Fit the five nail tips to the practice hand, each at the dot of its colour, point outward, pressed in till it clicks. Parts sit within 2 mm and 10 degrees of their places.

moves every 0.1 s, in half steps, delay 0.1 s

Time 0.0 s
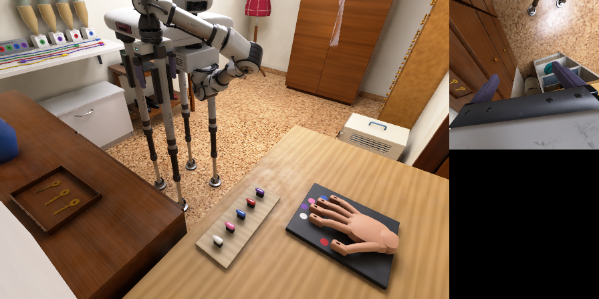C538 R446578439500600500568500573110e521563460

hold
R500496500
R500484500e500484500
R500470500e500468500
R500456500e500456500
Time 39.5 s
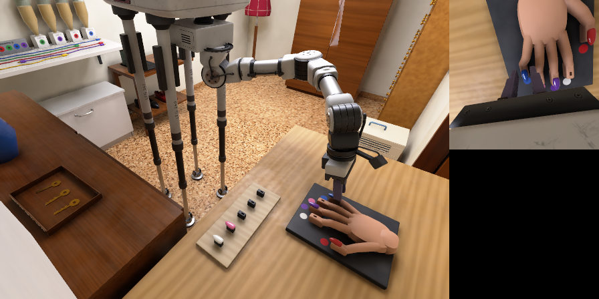C538 R583625359521597484440500420025e574568458

R411494475
R401498473
R399500472
R399500472
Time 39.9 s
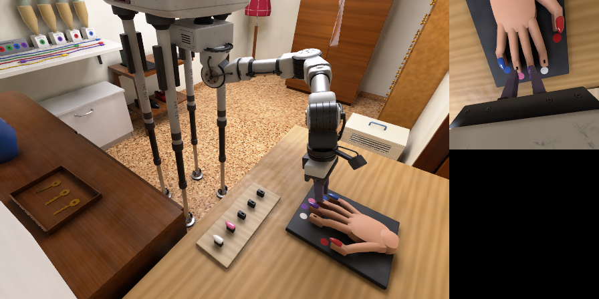C538 R566622354521597484440500420025e571565452

R399502472
R399502472e469504449
R398500474
R398500474
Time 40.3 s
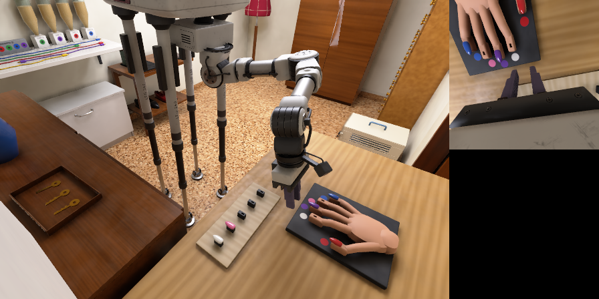C538 R546622348521597484440500420025e565564442

R399500472
R399502472
R401504473
R413508475500502500500
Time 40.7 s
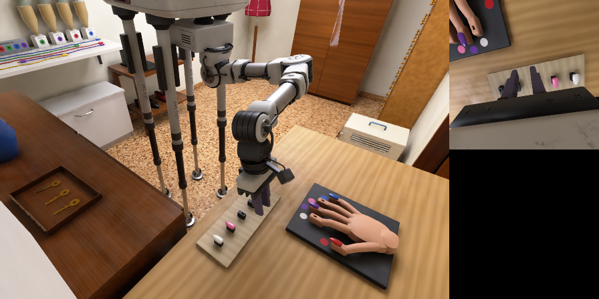C538 R525623342521597484440500420025e556564431

R428512480
R448514485
R463514489
R479510494
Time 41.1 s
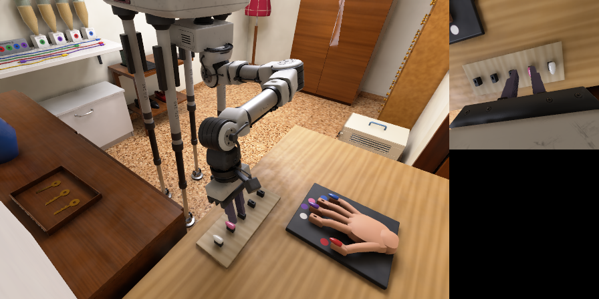C538 R510625338521597484439500420025e548565422

R488506497
R496502498
hold
hold
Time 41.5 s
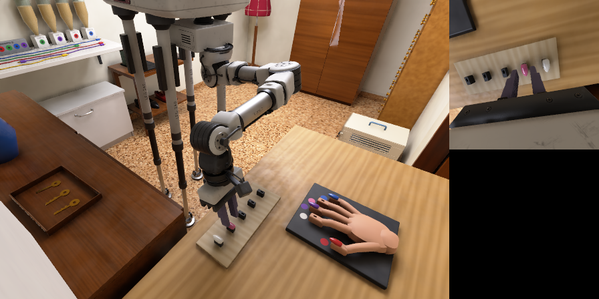C538 R507626337521597484439500420025e546566420

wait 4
R506506496
R511512494
R512518492
R509518493
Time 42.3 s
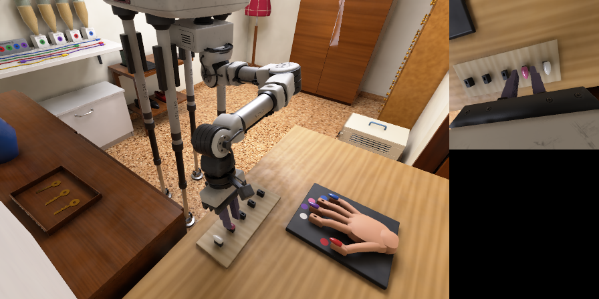C538 R508628336521597484439500420025e546567420

R506516496
R503514497
hold
hold
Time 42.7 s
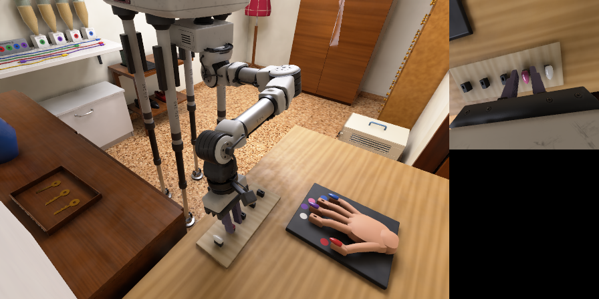C538 R509631335521597484439500420025e546568420

hold
R499500502500500500475
hold
R502500501
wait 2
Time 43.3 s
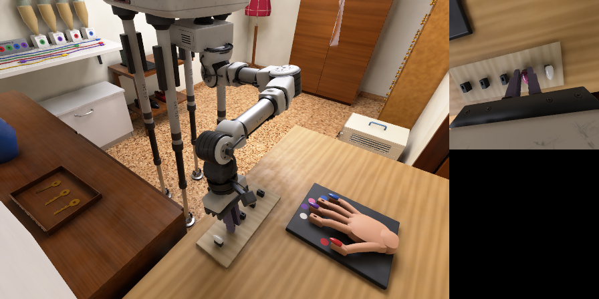C538 R509631336521597484439500420014e546569420

R500500500
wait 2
R500488500
R502472501
R515456506
R532452511
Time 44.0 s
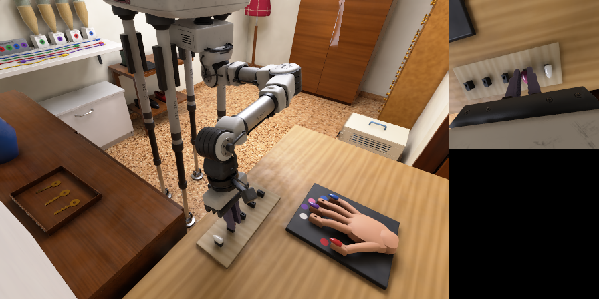C538 R510627336521597484439500420014e546567420

R562464523
R588482534
R605494538
R605498539
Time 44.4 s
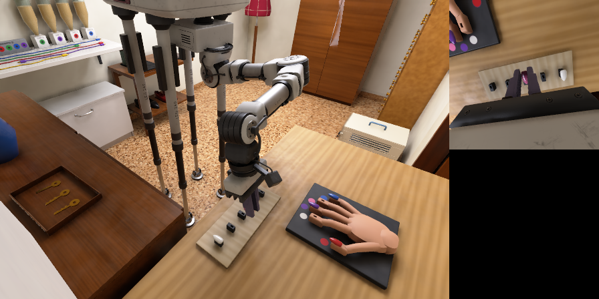C538 R524621341521597484439500420014e553564428

R605500539
R607502539500498500500
R607502539
R605502539
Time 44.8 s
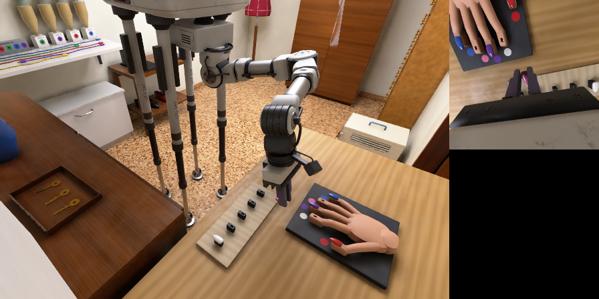C538 R545621349521597484440500420014e564563441

R596504535
R585508530
R566512525
R551516518
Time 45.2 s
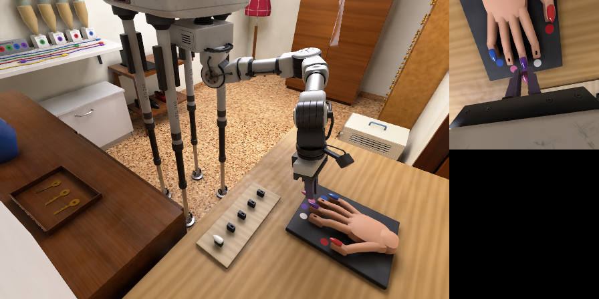C538 R564622356520597484440500420014e571565452

R534516512
R523512507
R511506505
R506504502
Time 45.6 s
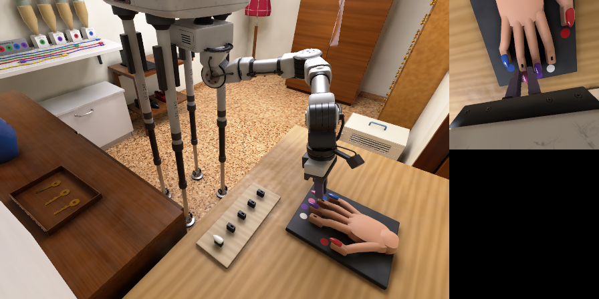C538 R571625359521597484440500420014e573566457

hold
hold
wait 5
R506500496
R513502490
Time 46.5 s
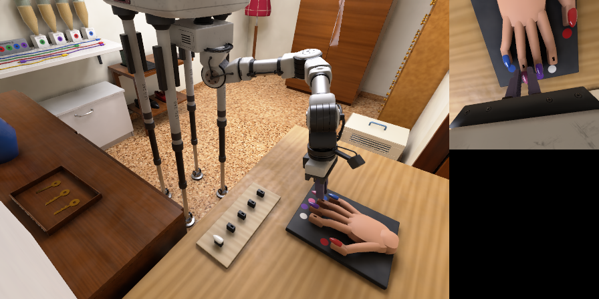C538 R571625359521597484440500420014e573567457

R515504489
R513504490
R509502495
R505502498
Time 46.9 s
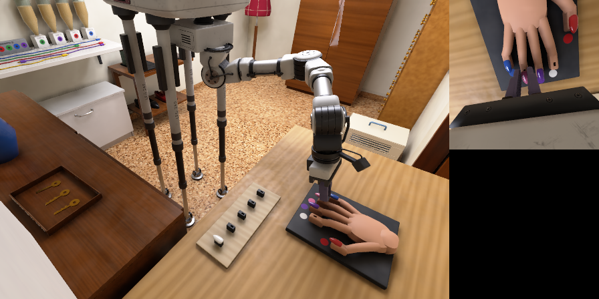C538 R574626357521597484440500420014e573567455

R503506499
R501508498
R500510500
R500510500
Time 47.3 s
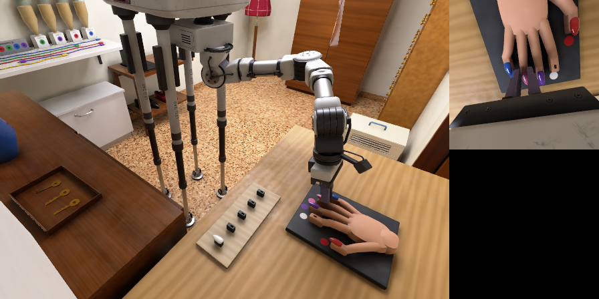C538 R574627356521597484440500420014e573568455

R500512500
R500514500
hold
hold
R500520500
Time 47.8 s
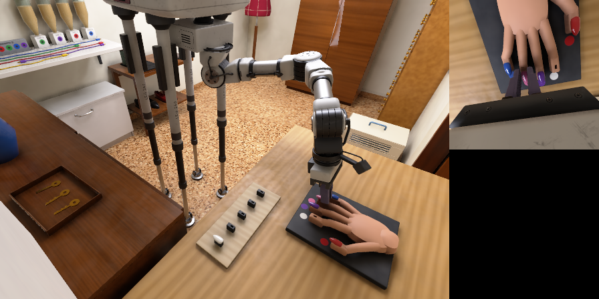C538 R574627356521596484440500420014e573568455

R500526500
hold
R500524500
hold
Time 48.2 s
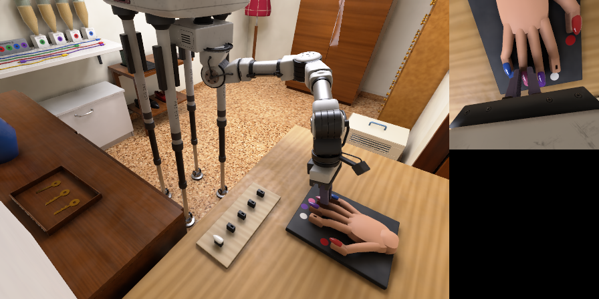C538 R574629356521596484440500420014e573569455

hold
R500516500
hold
R500522500
R500526500
R500528500
R500526500
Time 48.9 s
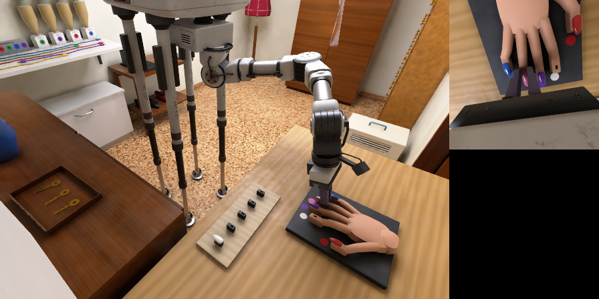C538 R574629356521596484440500420014e573569455

R500518500
R500510500
R500504500
R500500500
hold
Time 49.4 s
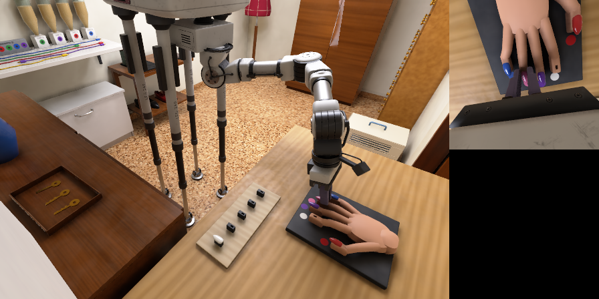C538 R574629356521596484440500420014e573569455

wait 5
R500498500
hold
hold
hold
R500498500500500500511
hold
hold
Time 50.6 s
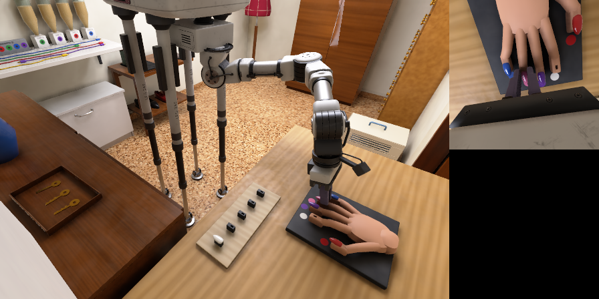C538 R574629356521597484440500420015e573569455

hold
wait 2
R500486500
R496474498
R473468491
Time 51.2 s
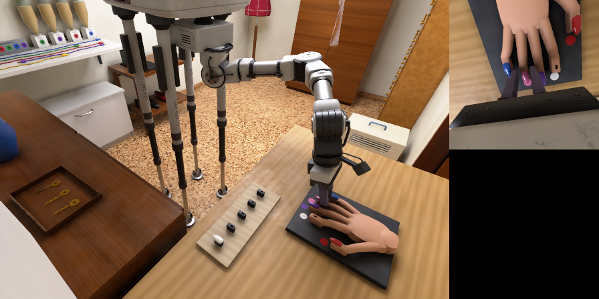C538 R574628356521597484440500420025e573568455

R447476481
R418486469
R401494462e471502443
R390500457e465500438
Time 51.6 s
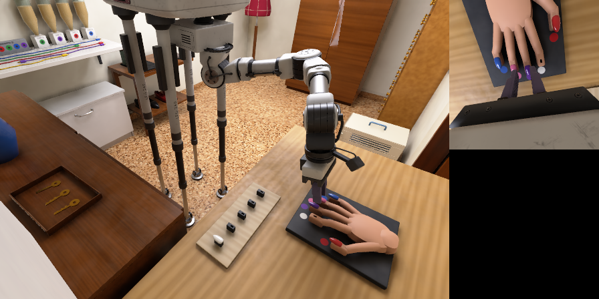C538 R565623353521597484440500420025e570565451

R390502457e460502434
R387500458e454496434
R387500458
R388500457
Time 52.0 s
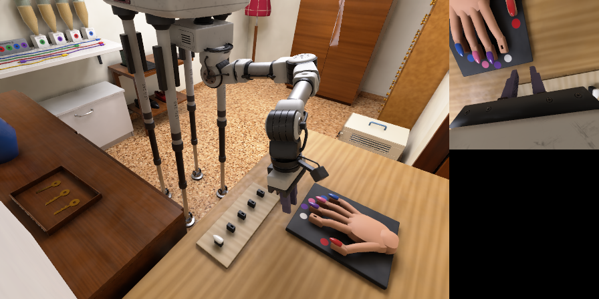C538 R545622345521597484440500420025e562565437

R390500457
R390500457
R392502458
R403506463500502500500
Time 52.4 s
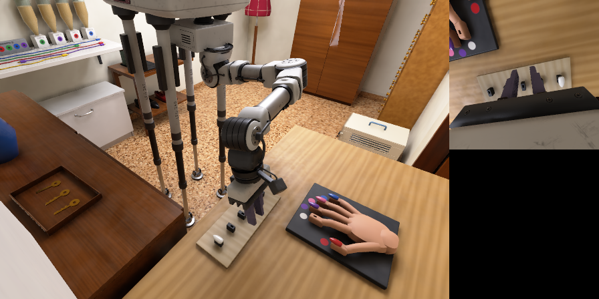C538 R520622335521597485440500420025e550565424

R420512469
R442514478
R458514485
R476510490
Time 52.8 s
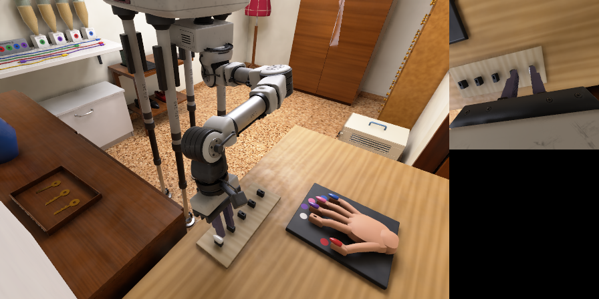C538 R503625329521597485440501420025e538567414

R487506495
hold
R500502500
hold
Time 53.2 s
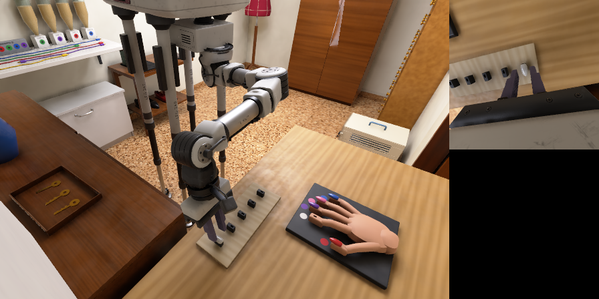C538 R499626327521597484440500420025e535568413

hold
R500500500
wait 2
R506506496
R512512492
R514518493
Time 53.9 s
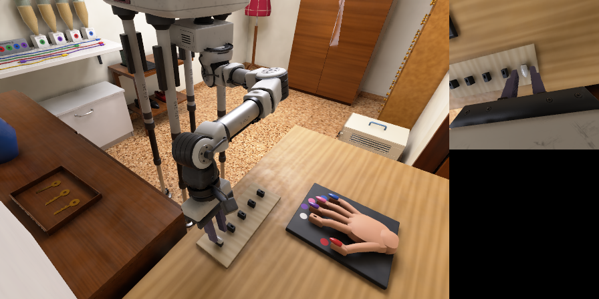C538 R500627327521597484440500420025e535568413

R511520494
R506518496
R503512497
hold
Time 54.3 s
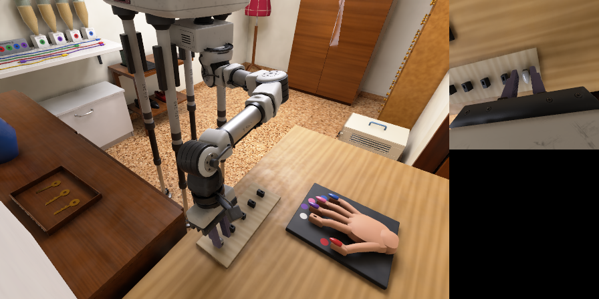C538 R502631326521597485439500420025e535570412

R500502500
R500500500500500500475
hold
hold
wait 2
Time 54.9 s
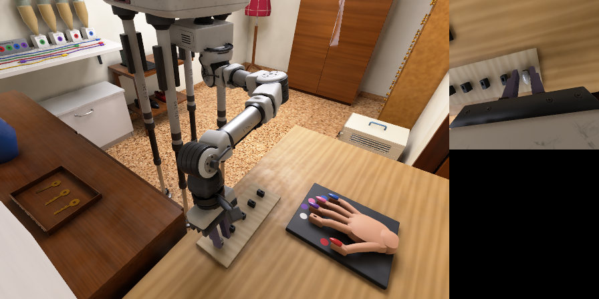C538 R502631326521597484439500420022e536571412

hold
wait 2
R500506500500500500525
hold
hold
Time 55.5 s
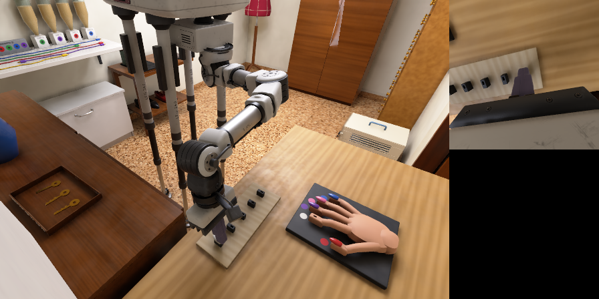C538 R502630326521597484439500420000e536570412

hold
R501504498
hold
R497494501
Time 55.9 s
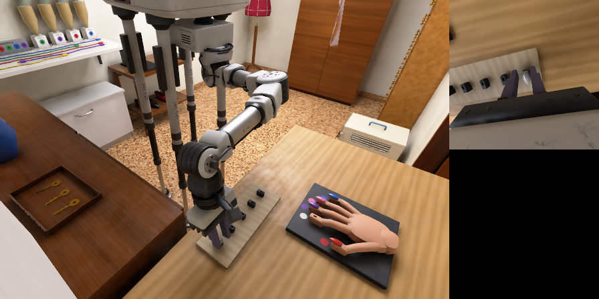C538 R502631326521597484439500420025e536571412

R494488504
R491482507
R490478509
R491480507
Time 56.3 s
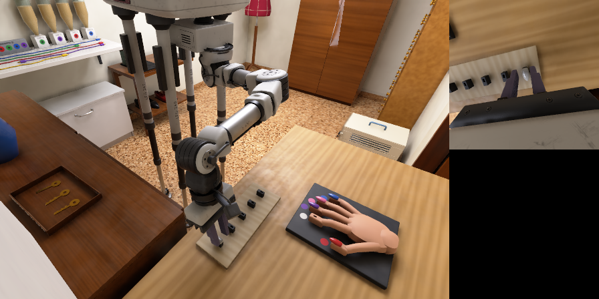C538 R501628327521597484439500420025e536570413

R492488503
R497496503
R497498501
hold
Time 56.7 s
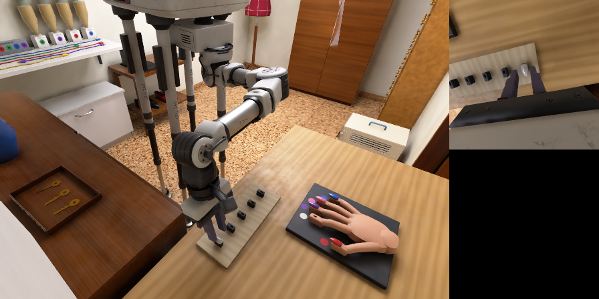C538 R499626327521597484439500421025e535568413

R500500500
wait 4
R506508496
R510514491
R513520490
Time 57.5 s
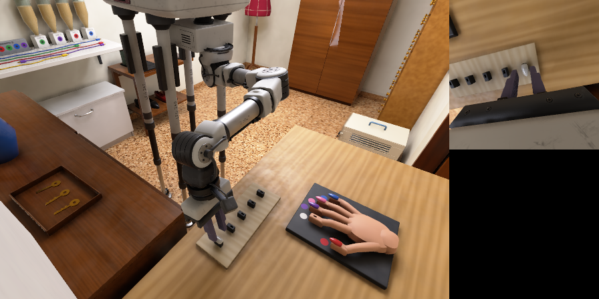C538 R500626327521597484439500420025e535568413

R510520491
R507518494
R503512497
R500506500
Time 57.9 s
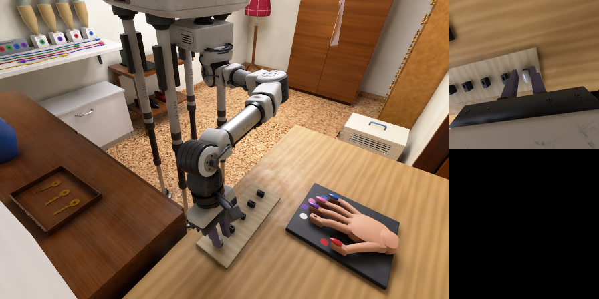C538 R502631326521597484439500420025e535570412

hold
hold
R500500500500500500475
hold
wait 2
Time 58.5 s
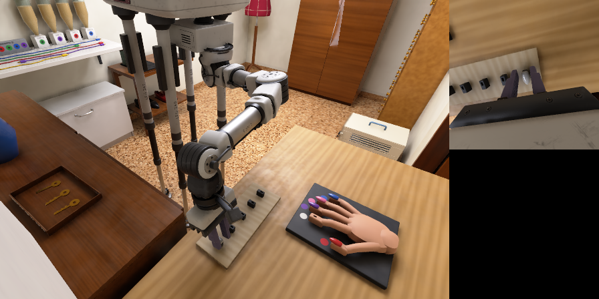C538 R502631326521597484439500420025e535571412

hold
hold
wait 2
R500488500
R502474501
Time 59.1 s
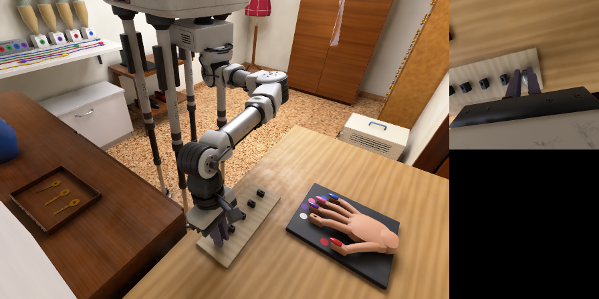C538 R502631326521597484439500420014e535571412

R511458505
R529452509
R558462517
R585478526
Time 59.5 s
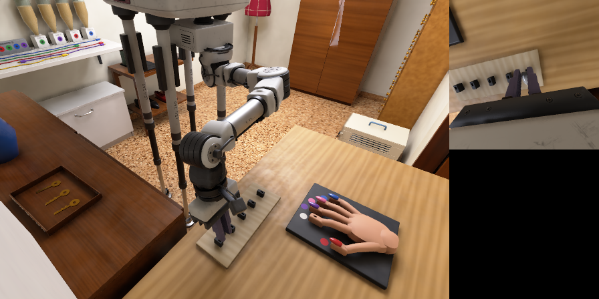C538 R504624326521597484439500420014e537567414

R601492533500498500500
R605498534
R605500534
R606500532
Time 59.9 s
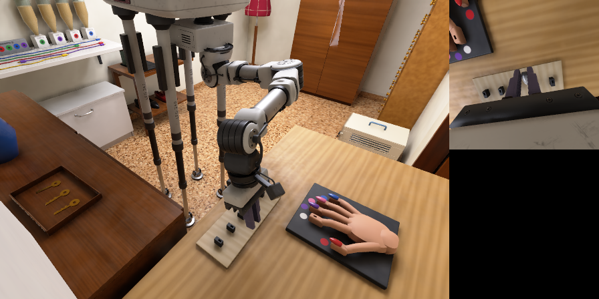C538 R523621333521597484440500420014e549565423

R605500534
R603500533
R594504530
R581510524
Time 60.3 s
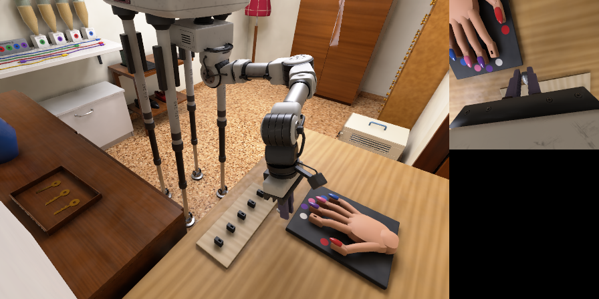C538 R542621339521597484440500420014e560565435

R565516520
R550516516
R532514511
R521512506
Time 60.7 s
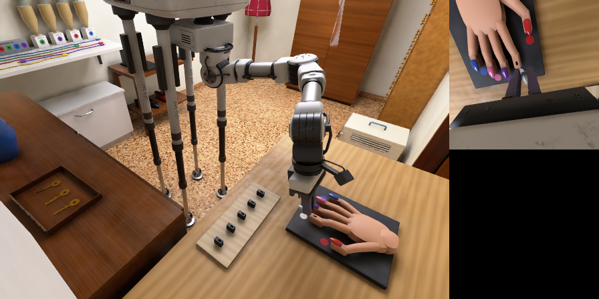C538 R557623344521597484440500420014e565566441

R512508503
hold
R502502501
hold
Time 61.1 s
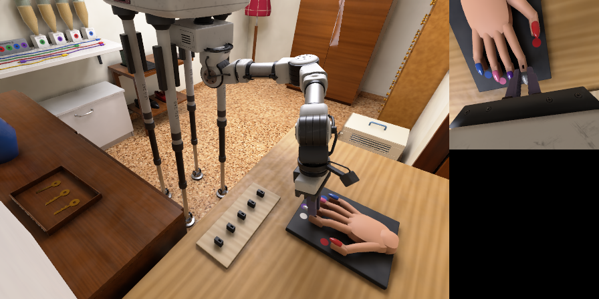C538 R561625345521597484440500420014e566567443

hold
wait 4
R508500497
R515500491
R515502489
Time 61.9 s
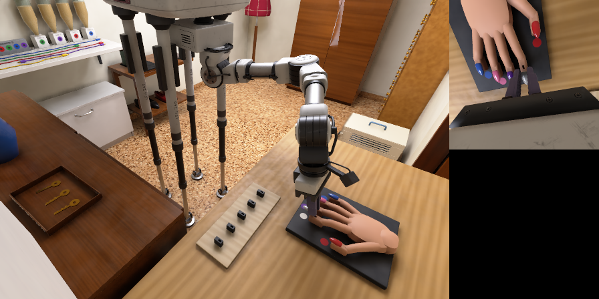C538 R562625345521597484440500420014e566568443

R513502490
R507504494
R503504497
R501506498
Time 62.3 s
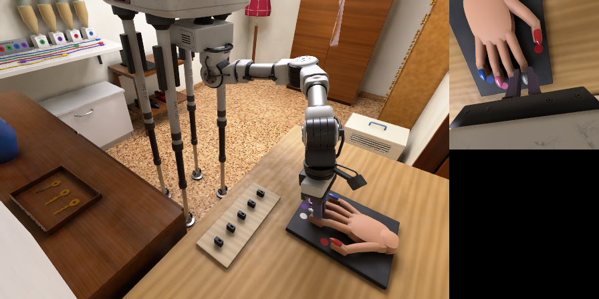C538 R565626343521597484440500420014e566568441

R500506500
R500508500
R500510500
R500510500
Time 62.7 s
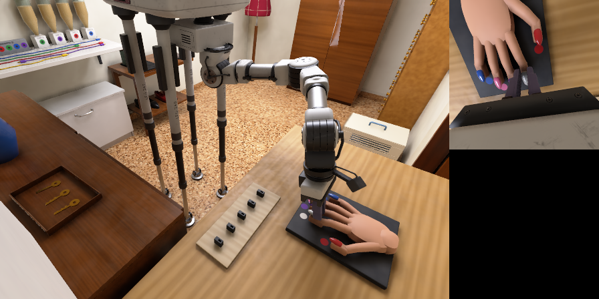C538 R565627343521597484440500420014e566569441

R500510500
R500510500
hold
hold
R500514500
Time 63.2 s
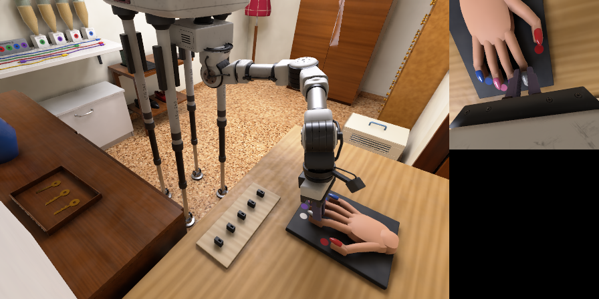C538 R565628343521596484440500420014e566569441

R500520500
R500526500
R500528500
R500524500
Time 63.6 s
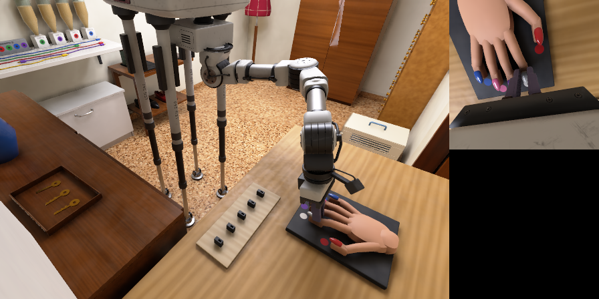C538 R565629343521596484440500420014e566570441

R500522500
R500514500
R500506500
R500500500
R500496500
